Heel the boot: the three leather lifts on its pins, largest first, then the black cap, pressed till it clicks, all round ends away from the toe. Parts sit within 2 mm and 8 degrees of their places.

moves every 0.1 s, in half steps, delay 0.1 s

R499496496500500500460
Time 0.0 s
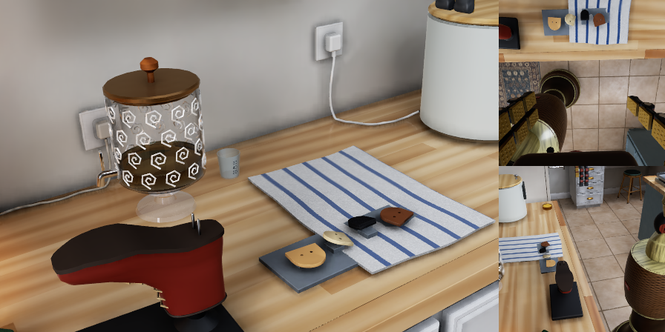C526 R573539432500600500583501555132e559463329

R492506499500500500460
R481522506500500500460
R465548515
R450568523502502501500
R437588529502504501460
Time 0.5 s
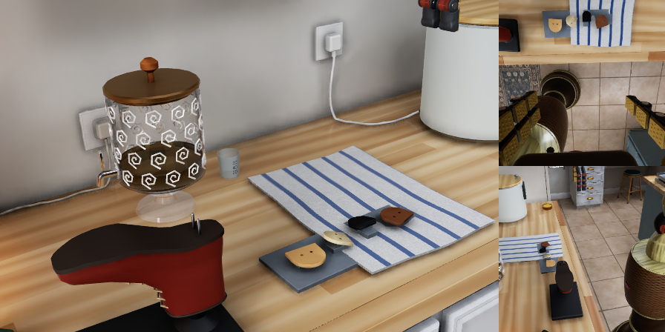C526 R568546434500600499584501555125e559464331

R427598532502504501460
R425604533502504501460
R425606533502506501466
R426608531501506503500
R427606534501504503500
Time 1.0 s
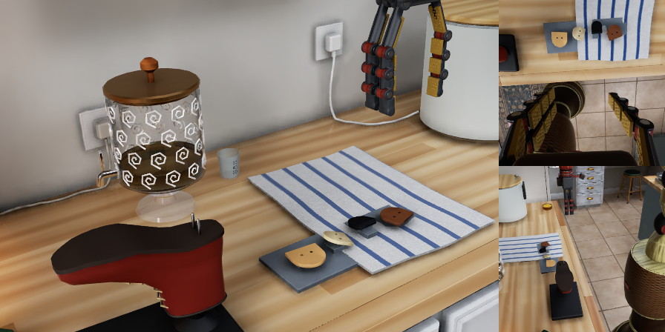C526 R550572444501600499586500551080e556467344

R427606532502504501500
R427608532502506501500
R429610533504506501500
R432612531503504503500
R438610527503504503500
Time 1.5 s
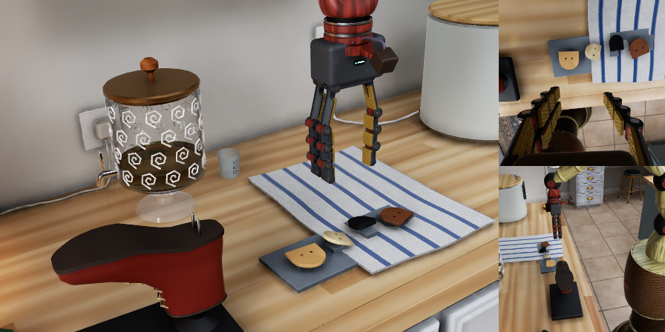C526 R532600453501600499588500547069e549476363

R445604525502504501500
R455592520502504501500
R468580514
R481560506
R493542502
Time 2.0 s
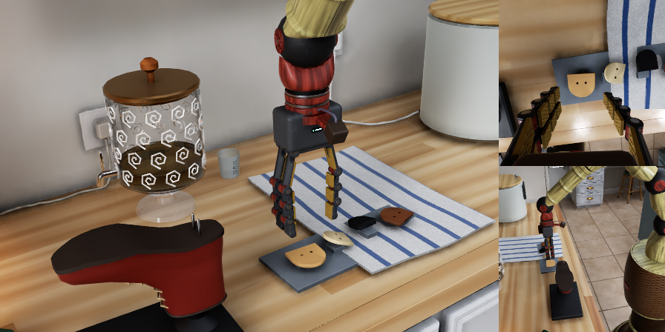C526 R520624459501600499590500544069e541489379

R498524499
hold
hold
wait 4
R499494496
hold
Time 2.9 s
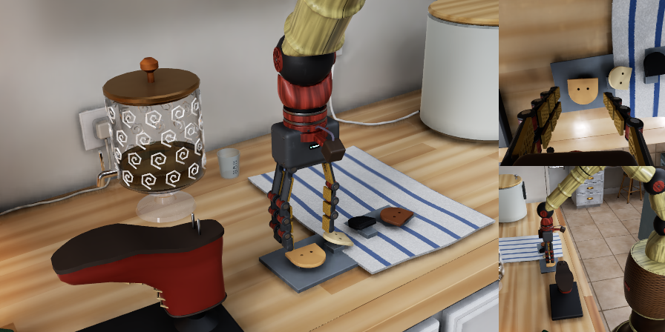C526 R519629459500600500590500545069e539492382

hold
hold
R502512501
R506526502
R504538499500498500500
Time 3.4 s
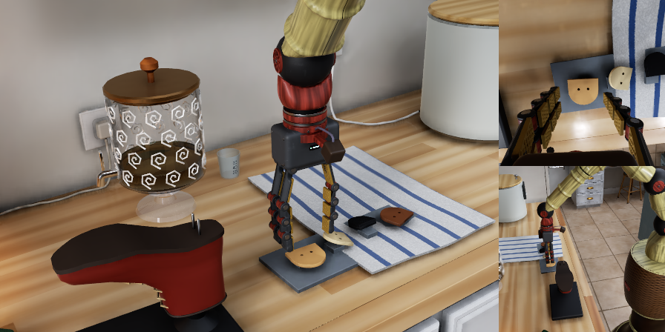C526 R520630459500600500590500545069e539492382

R503536499
R501528498
R501518496
R501506498502500501500
hold
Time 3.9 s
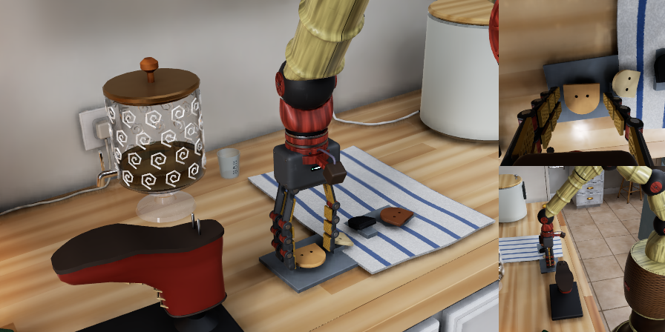C526 R520639459500600500589500545069e539496386

hold
hold
hold
R499496497500500500475
hold
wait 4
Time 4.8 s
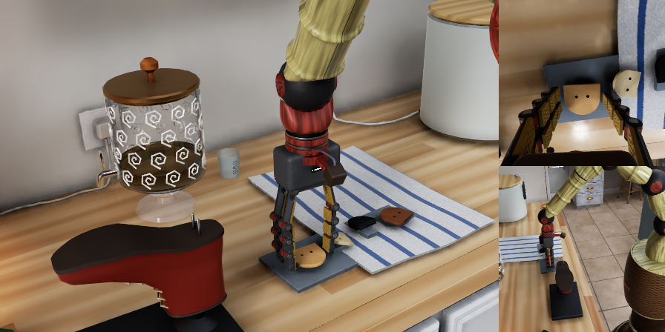C526 R520638459500600500589500545065e538496386

hold
hold
hold
hold
R501478496
R501454496500498500500
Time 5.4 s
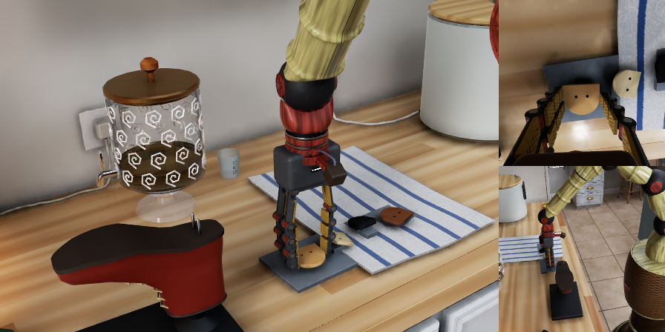C526 R520638459500600500589500545057e538496386

R498420495500490500500
R491400489500478500500
R479382482500456500500
R467376472500438500500
R454380461499430497500
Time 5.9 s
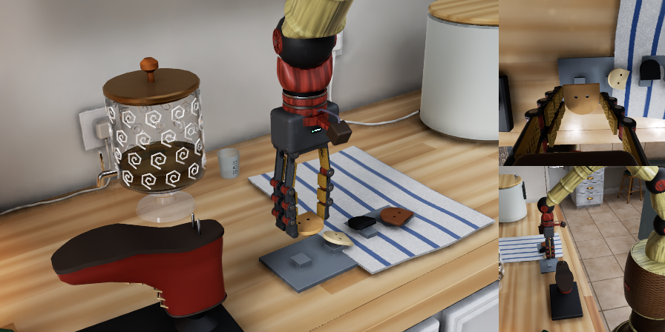C526 R518619458500600501581500559057e540487376

R445386451499428497500
R434396441498426499500
R427404435498426499500
R421416428498426499500
R414426424498426499500
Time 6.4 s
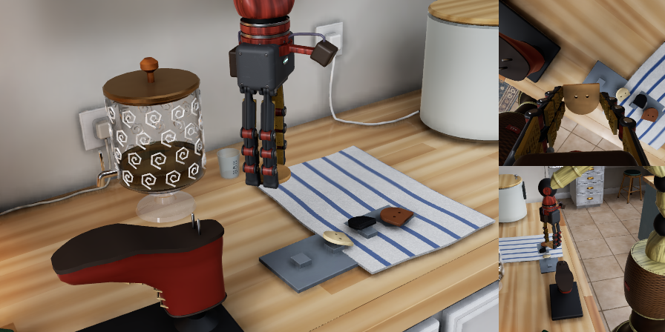C526 R504592445500600501531499595057e539475358

R409438420497426501500
R408454417497428501500
R415476422497436501500
R425496429497446501500
R444520449497462501500
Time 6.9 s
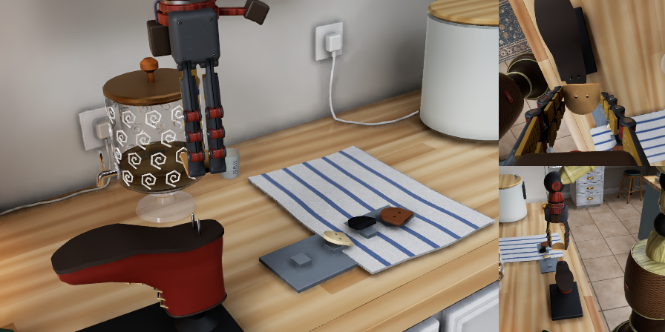C526 R482579426501600501470499595057e537471345

R463538466499478502500
R483542483499490502500
R496532492
R503516497
hold
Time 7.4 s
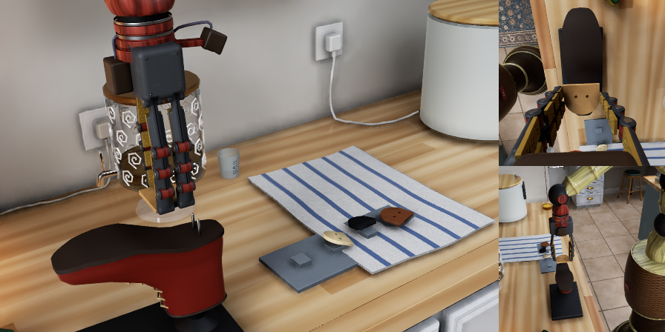C526 R472587418500600500452500588057e533472345

hold
hold
hold
hold
hold
R506498502
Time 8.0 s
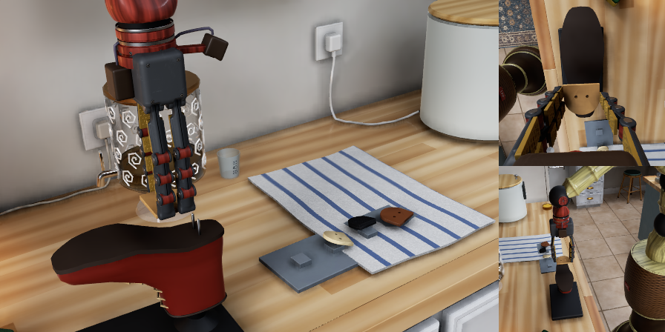C526 R473588418500600500452500588057e532472345

hold
hold
hold
R520500509
R538504519
R548514525
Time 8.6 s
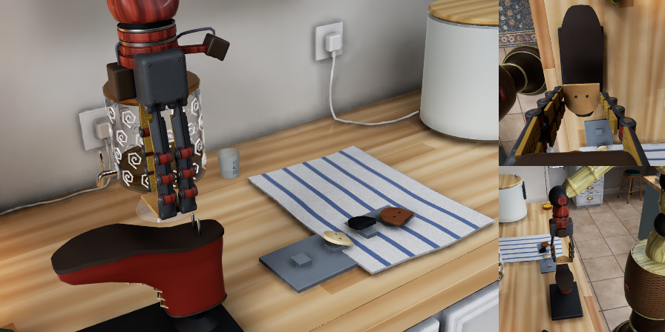C526 R474588419500600501452500588057e533472345

R543520523
R526522516
R511520506501502498500
hold
hold
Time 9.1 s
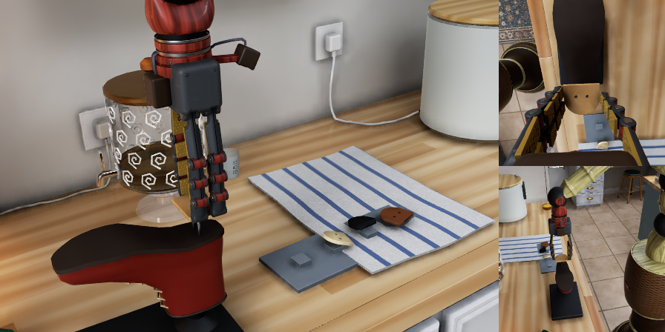C526 R482593424500600500453500588057e534473348

R503496499
hold
hold
R504500499
R506504500
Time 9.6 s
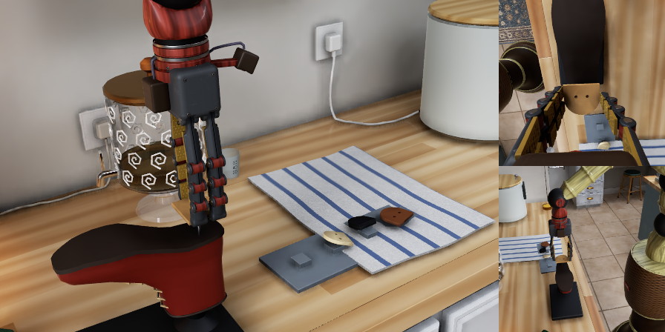C526 R481594423500600500453500588057e534473348

R506506500500498500500
R504508499
R503508499
R503508499
R504510499
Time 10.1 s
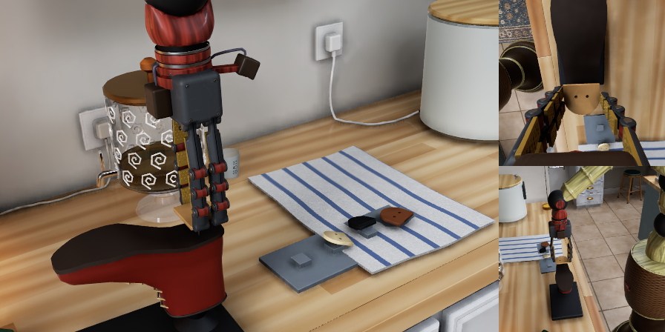C526 R482596424500600500452500588057e533474349

R504510499
R504508499
R504508499
R504508499
R504508499
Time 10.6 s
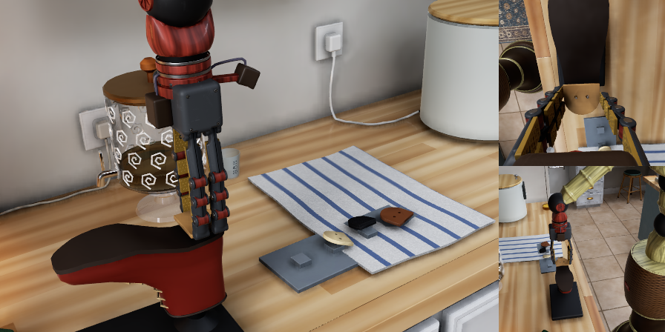C526 R482599424500600500452500588057e532475350

R504508499
R504508499
R504508499
R504508499
R504508499
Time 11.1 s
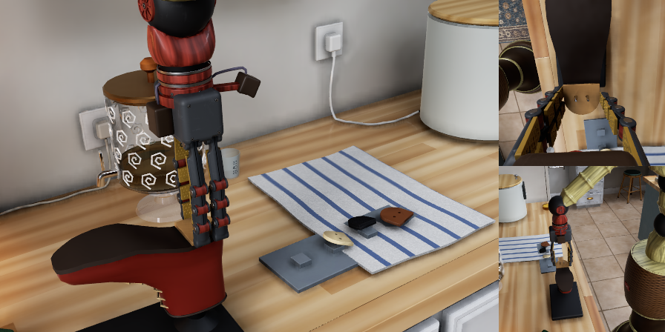C526 R482601424500600500452500588057e532475351

R504508499500500500500
hold
hold
R504502499500500500510
R504498499500500500509
R504496499
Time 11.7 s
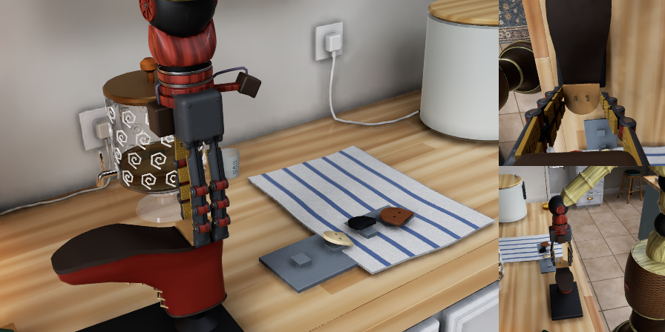C526 R482601424500600500452500588057e532475351

hold
hold
hold
hold
hold
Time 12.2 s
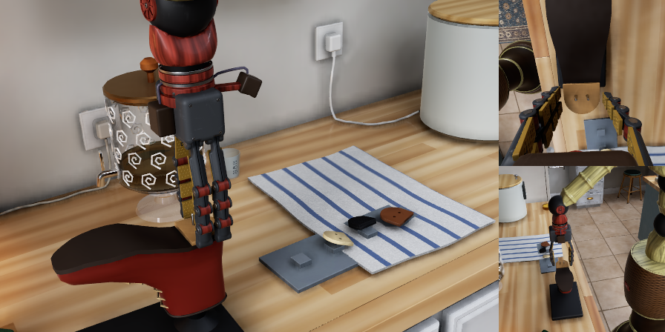C526 R482601424500600500452500588066e532475351

hold
R504476499
R506452502
R512422508
R524412515500498500500
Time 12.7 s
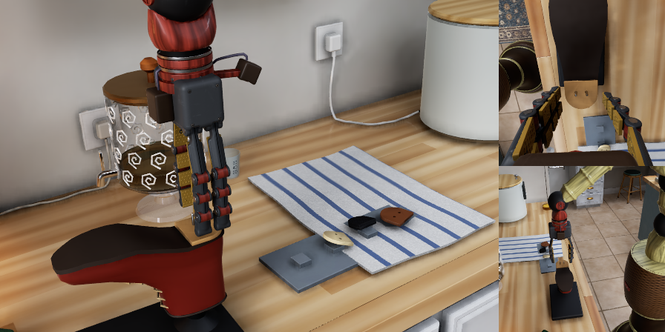C526 R482596424500600500452500588066e533474349

R544418532500494500500
R565436550500492500500
R586468568498490499500
R601494582499488497500
R608520584501488498500
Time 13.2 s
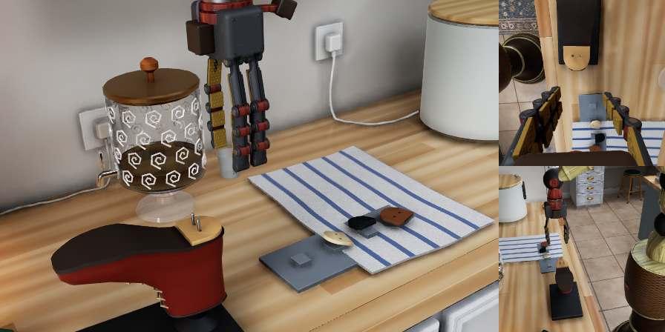C526 R496580435499600500447500585066e540471348

R606534584501488498500
R606544579501488498500
R602550578503488499500
R600558577503488499500
R598562577503486499500
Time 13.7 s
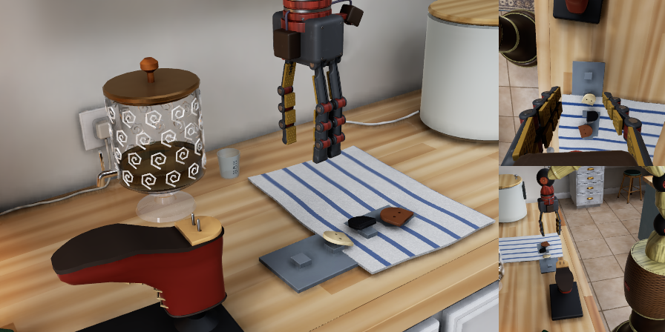C526 R525592459499600499437500578066e546478366

R597566574503486499500
R593570573503488499500
R592574570503488499500
R589578567503488499500
R582580562503490499500
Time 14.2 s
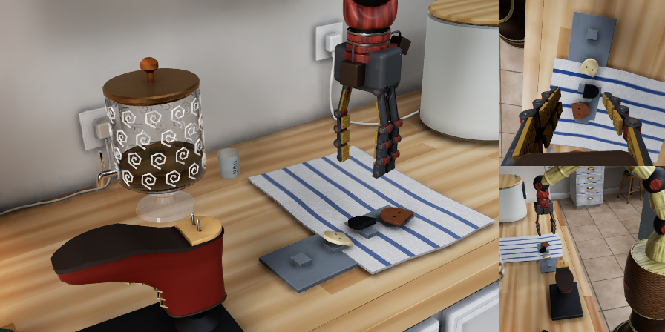C526 R546608476499600499429500571066e552488382

R572578555503492497500
R555570542503494497500
R540562531503496499500
R524548517503498499500
R511536506
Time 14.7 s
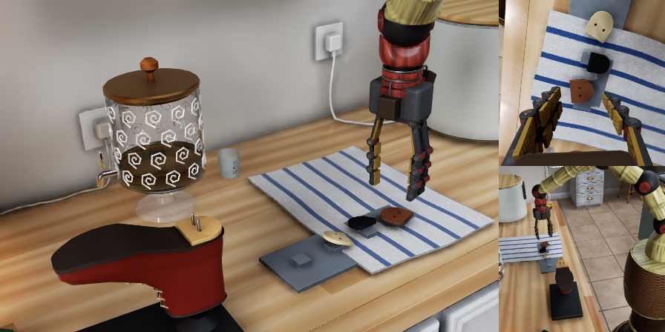C526 R561626488499600499425500567066e559502397

R501516498
R499506497
R499498497
hold
hold
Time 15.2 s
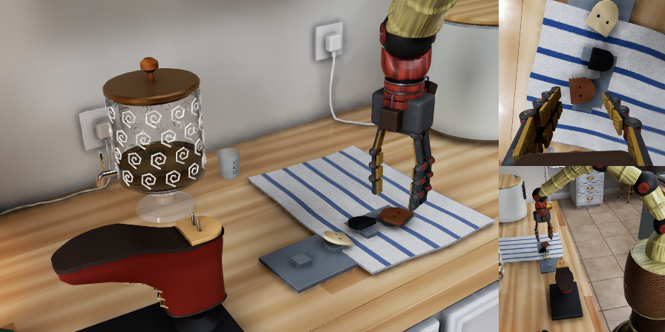C526 R562630489500600500425500567066e559505399

hold
hold
R496494494
hold
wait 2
R499512497500498500500
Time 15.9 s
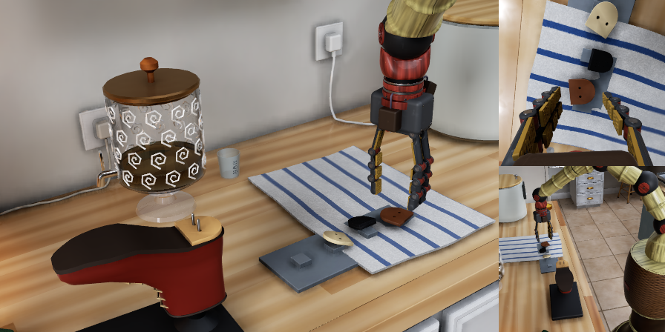C526 R562630488500600500425500567066e559505399

R501524498
R499534497500498500500
R500528500
R499522497
R499514496
